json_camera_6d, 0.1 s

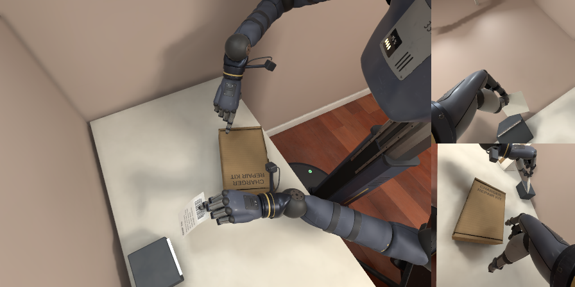R 55 -92 797, 3 44 90, -27 87 -42, 72, tips 15 -12 123, 15 106 124, 7 44 75, -10 40 66, -21 39 60. L -28 161 593, -86 34 38, 50 39 77, 0, tips 15 -40 123, 17 -50 125, 6 -45 63, -10 -43 56, -22 -42 51. Base. Camera 776, 0 -52 -85
{"right": {"position": [0.055, -0.092, 0.797], "rotation": [0.963, 0.228, -0.145, -0.268, 0.867, -0.419], "gripper": 0.072, "thumb": [0.015, -0.012, 0.123], "index": [0.015, 0.106, 0.124], "middle": [0.007, 0.044, 0.075], "ring": [-0.010, 0.040, 0.066], "little": [-0.021, 0.039, 0.060]}, "left": {"position": [-0.028, 0.161, 0.593], "rotation": [-0.111, -0.855, 0.507, 0.498, 0.393, 0.773], "gripper": 0.000, "thumb": [0.015, -0.040, 0.123], "index": [0.017, -0.050, 0.125], "middle": [0.006, -0.045, 0.063], "ring": [-0.010, -0.043, 0.056], "little": [-0.022, -0.042, 0.051]}, "base": [0.000, 0.000, 0.000]}

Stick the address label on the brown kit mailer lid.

{"right": {"position": [0.054, -0.092, 0.797], "rotation": [0.963, 0.228, -0.145, -0.268, 0.867, -0.419], "gripper": 0.072, "thumb": [0.015, -0.012, 0.123], "index": [0.015, 0.105, 0.124], "middle": [0.006, 0.044, 0.075], "ring": [-0.010, 0.040, 0.067], "little": [-0.021, 0.039, 0.060]}, "left": {"position": [-0.003, 0.126, 0.612], "rotation": [-0.068, -0.858, 0.509, 0.500, 0.412, 0.762], "gripper": 0.000, "thumb": [0.016, -0.050, 0.119], "index": [0.019, -0.037, 0.119], "middle": [0.006, -0.045, 0.063], "ring": [-0.010, -0.043, 0.056], "little": [-0.022, -0.042, 0.051]}, "base": [0.000, 0.000, 0.000]}
